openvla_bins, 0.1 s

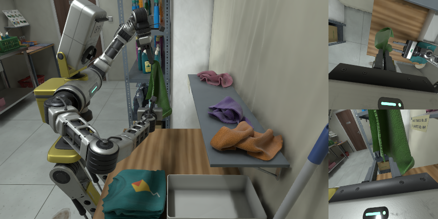R -62 -13 1089, 2 -35 94, 100 0 -2, 32. L -63 -237 1067, 22 87 43, -2 45 -89, 4. Base. Camera 1559, -1 -89 -45

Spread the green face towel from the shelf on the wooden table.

128 125 133 128 128 128 75 128 128 128 128 128 128 6 128 128 128
